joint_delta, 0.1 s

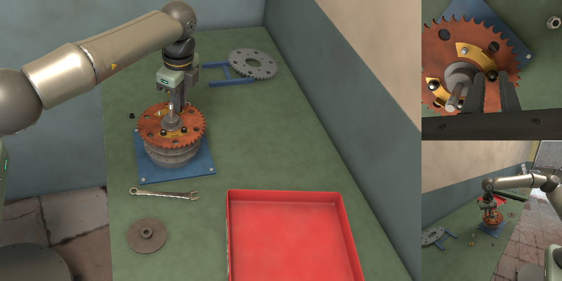R joints 37 52 78 83 -51 85 -99, 600 54 130, 0 0 -100, 65 76 0, 17. Torso joints 426. Camera 487 -669 777, 18 66 -73, 97 -22 4

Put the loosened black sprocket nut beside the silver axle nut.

R492474468497532484686500 T499
